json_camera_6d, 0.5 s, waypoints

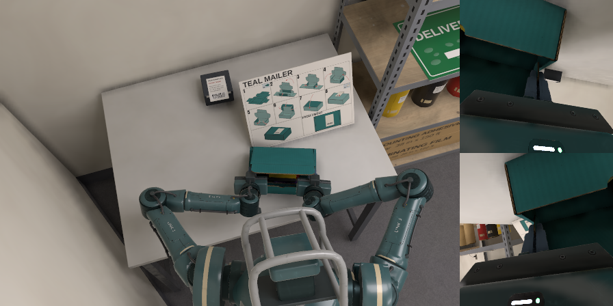R 292 71 1533, 13 -50 86, -99 -9 10, 2. L 80 64 1555, 9 -49 87, -99 1 11, 2. Base. Camera 2324, -8 -45 -89
{"right": {"position": [0.292, 0.071, 1.533], "rotation": [-0.031, 0.863, 0.504, -0.991, -0.094, 0.099], "gripper": 0.002}, "left": {"position": [0.080, 0.064, 1.555], "rotation": [0.064, 0.871, 0.488, -0.994, 0.010, 0.113], "gripper": 0.002}, "base": [0.000, 0.000, 0.000]}

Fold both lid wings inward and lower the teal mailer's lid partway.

{"right": {"position": [0.289, 0.082, 1.532], "rotation": [-0.019, 0.885, 0.466, -0.989, -0.083, 0.119], "gripper": 0.017}, "left": {"position": [0.082, 0.065, 1.558], "rotation": [0.051, 0.883, 0.467, -0.995, 0.005, 0.099], "gripper": 0.000}, "base": [0.000, 0.000, 0.000]}
